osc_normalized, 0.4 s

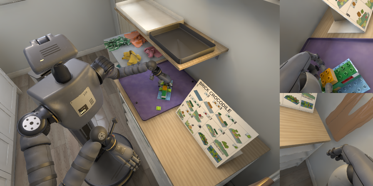R 419 -75 172, 0 0 -100, 99 15 0, 96, tips 15 -12 123, 21 106 124, 4 106 125, -13 107 122, -28 104 102. L 328 536 67, 0 0 -100, -95 -32 0, 16, tips 18 -25 107, 19 -67 109, 6 -45 63, -10 -43 56, -22 -41 51. Base. Camera 676 -266 976, -40 54 -74, 85 53 -7

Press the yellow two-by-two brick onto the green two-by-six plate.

[0.000, 0.000, 0.000, 0.000, 0.000, 0.000, -1.00, 0.000, 0.000, 0.000, 0.000, 0.000, 0.000, 0.000, 0.000, 0.000, 0.000, 0.000, 0.000, 0.000, 0.000, 0.000, 0.006, -0.004, -0.019, 0.000, 0.000, 0.000, 0.99, 0.000, 0.000, 0.000, 0.000, 0.000, 0.000, 0.000, 0.000, 0.000, 0.000, 0.000, 0.000, 0.000, 0.000, 0.000, 0.000, 0.000, 0.000]
